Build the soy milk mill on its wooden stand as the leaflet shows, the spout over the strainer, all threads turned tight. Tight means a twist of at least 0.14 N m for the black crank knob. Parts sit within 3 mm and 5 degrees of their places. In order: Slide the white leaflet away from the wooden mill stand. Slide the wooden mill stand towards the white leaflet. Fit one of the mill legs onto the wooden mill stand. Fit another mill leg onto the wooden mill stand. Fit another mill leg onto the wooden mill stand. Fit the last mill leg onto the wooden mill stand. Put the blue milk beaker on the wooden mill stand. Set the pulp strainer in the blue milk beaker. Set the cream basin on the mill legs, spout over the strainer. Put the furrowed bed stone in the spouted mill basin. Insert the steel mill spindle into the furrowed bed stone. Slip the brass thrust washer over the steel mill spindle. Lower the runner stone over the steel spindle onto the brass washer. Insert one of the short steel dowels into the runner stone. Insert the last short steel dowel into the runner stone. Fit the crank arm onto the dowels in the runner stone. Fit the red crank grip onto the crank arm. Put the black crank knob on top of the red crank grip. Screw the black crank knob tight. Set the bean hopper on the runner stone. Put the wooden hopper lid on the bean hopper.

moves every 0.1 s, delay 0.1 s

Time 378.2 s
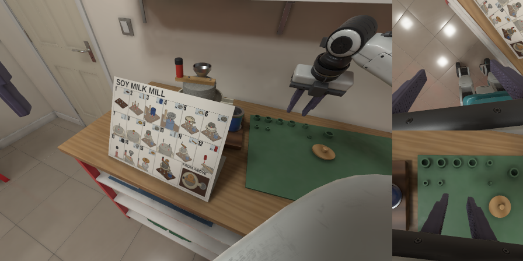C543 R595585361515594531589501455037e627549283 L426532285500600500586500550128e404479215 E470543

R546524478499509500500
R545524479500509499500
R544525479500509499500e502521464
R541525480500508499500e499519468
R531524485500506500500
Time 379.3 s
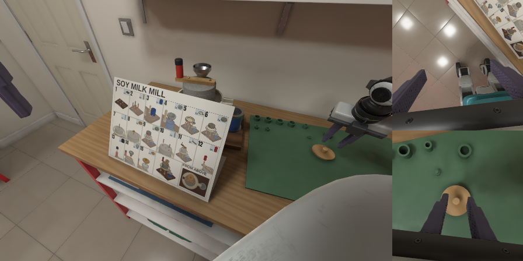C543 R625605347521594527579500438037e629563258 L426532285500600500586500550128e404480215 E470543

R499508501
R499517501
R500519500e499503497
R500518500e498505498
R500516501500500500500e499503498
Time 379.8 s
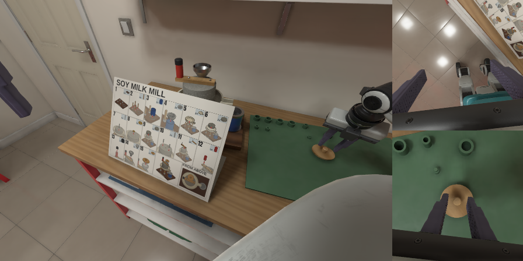C543 R625611347521594527579500438037e629563258 L426532285500600500586500550128e404479215 E470543

R500513500e499503499
R500507500
hold
R500500500
R500500500500500500463
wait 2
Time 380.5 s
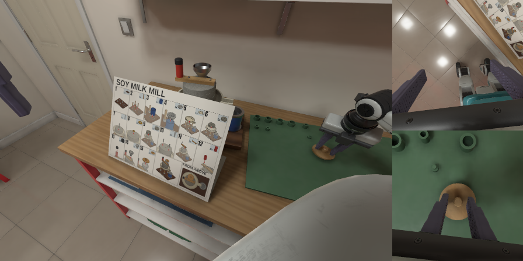C543 R625615347521594527579500438037e629564257 L426532285500600500586500550128e404479215 E470543

hold
hold
hold
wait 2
R495488502500499500500
R488475506500498500500
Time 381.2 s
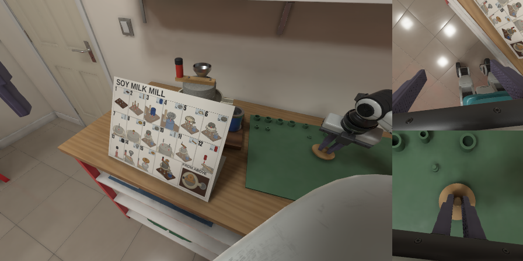C543 R625615347521594527579500438017e629564257 L426532285500600500586500550128e404479215 E470543

R475469512500495500500
R464469517500493500500e500489531
R458469520500492500500
R457470520500492500500
R457471520500492500500
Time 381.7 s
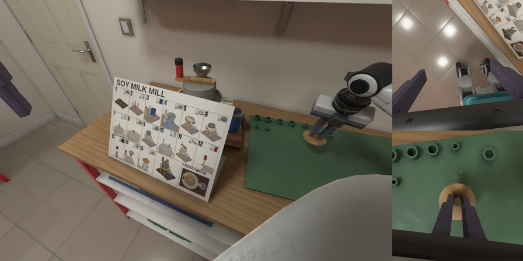C543 R608598355518594530585500448017e629556274 L426532285500600500586500550128e404479215 E470543

R456471521500492501500
R456471521500491501500
R456471521500491500500
R457471520500492500500
R457471520500492501500
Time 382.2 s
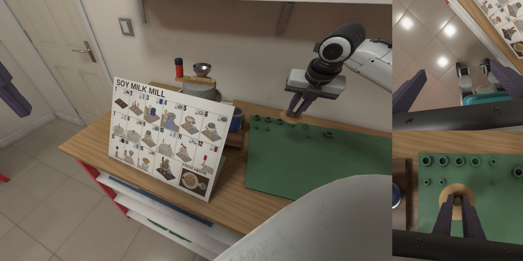C543 R586584365514594531592499460017e625543291 L426532285500600500586500550128e404479215 E470543

R456471521501491501500
R456471521501491500500e476466528
R457471520500492500500
R457470520500492501500
R456472520501491501500
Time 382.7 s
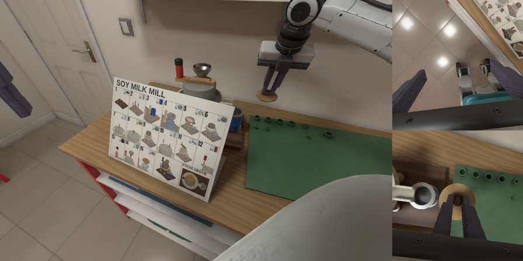C543 R560567377509594533597500476017e608521310 L426532285500600500586500550128e404480215 E470543

R457472520501491500500
R457471520501492500500e463472517
R456471521501492500500
R456470521501492500500
R456473520500491501500
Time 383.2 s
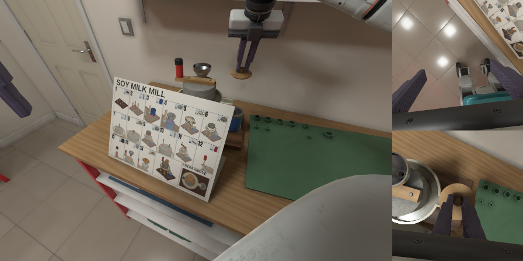C543 R536551388503594534600499492017e586507320 L426532285500600500586500550128e404479215 E470543

R455475521501491501500
R454480522501491500500
R456492521501492500500
R461505518502493500500e459499506
R475516513502495500500
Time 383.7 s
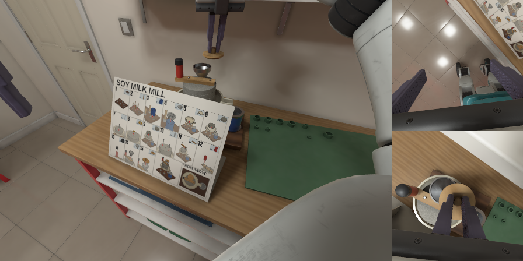C543 R511542399497594533600500508017e560503325 L426532285500600500586500550128e404479215 E470543

R489521507
R498516503500499501500
R500506501
hold
hold
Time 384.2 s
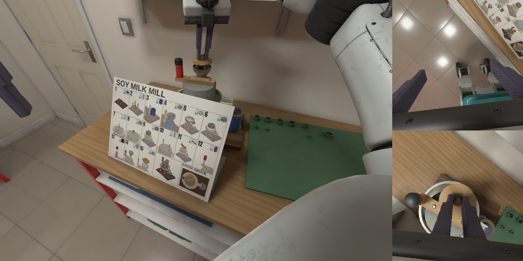C543 R506549402496594534599500512017e559505326 L426532285500600500586500550128e404480214 E470543

hold
R501502500
R501505500
R501506500
R501505500
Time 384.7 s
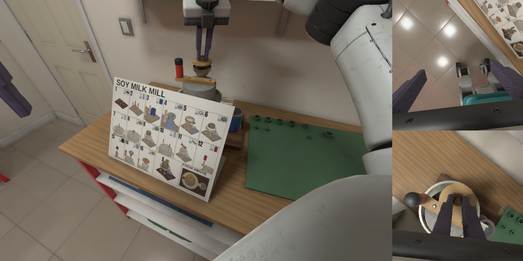C543 R506550401496594534599500512017e560506326 L426532285500600500586500550128e404480215 E470543

R500505500
R500506500
R500506500
R500504500
R500502500
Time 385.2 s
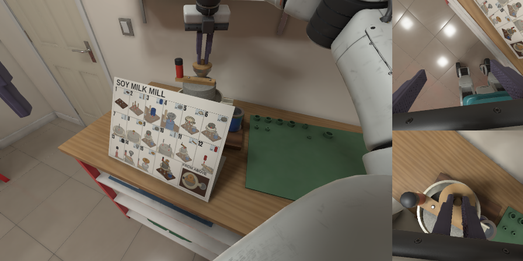C543 R506553402496594534599500512017e561507327 L426532285500600500586500550128e404480215 E470543

hold
R500502500500500500500
hold
hold
R500500500
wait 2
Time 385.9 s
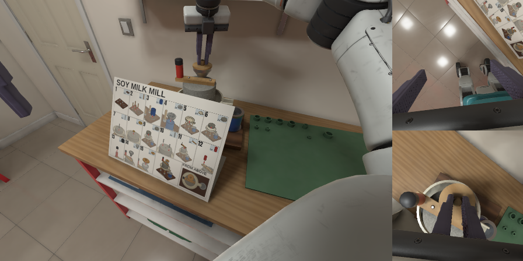C543 R506553402496594534599500512017e561507327 L426532285500600500586500550128e404480215 E470543

hold
R500500500500500500515
hold
hold
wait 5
R500488498
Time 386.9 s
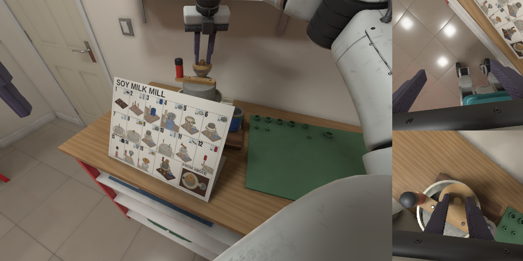C543 R506553402496594534599500512032e561507327 L426532285500600500586500550128e404480215 E470543

R501477493500500500509
R502473478498500500500
R504476463497500499525
R506479454496500499500e523486490
R506482449495500499504e524487489
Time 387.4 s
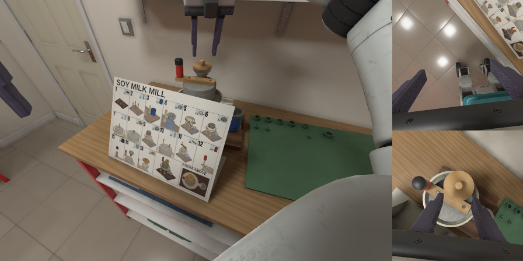C543 R508540387496595531599500512057e567501323 L426532285500600500586500550128e404480215 E470543

R506484448495500499500e521490490
R506486451495500499500e518493491
R505495461496500500500
R503503473497500500500
R502505486
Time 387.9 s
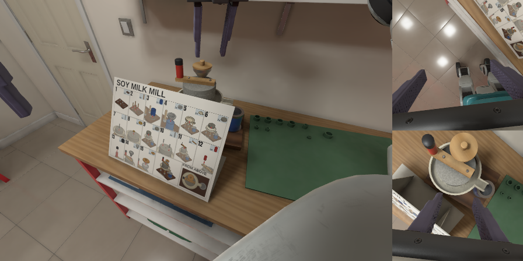C543 R511536365497597526599500512060e577498319 L426532285500600500586500550128e404480215 E470543

hold
hold
hold
R500500499499500500500
hold
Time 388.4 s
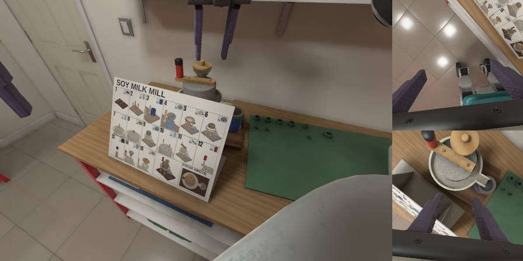C543 R511536364497597525599500512060e577499319 L426532285500600500586500550128e404480215 E470543

hold
hold
hold
hold
hold
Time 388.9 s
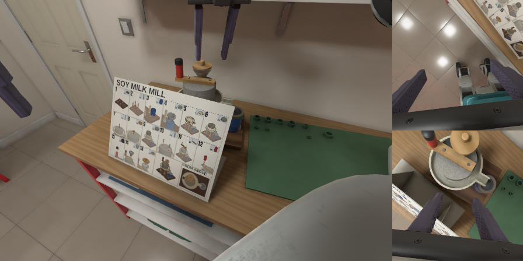C543 R511536363497597524599500512060e577499319 L426532285500600500586500550128e404480215 E470543

hold
hold
hold
hold
hold
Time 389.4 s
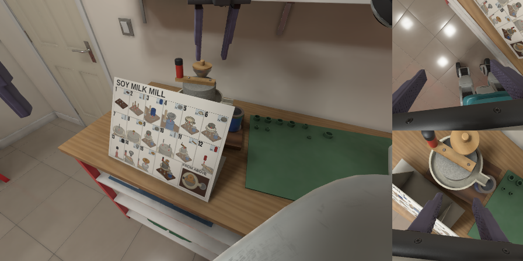C543 R511536363497597524599500512060e577499319 L426532285500600500586500550128e404480215 E470543

done
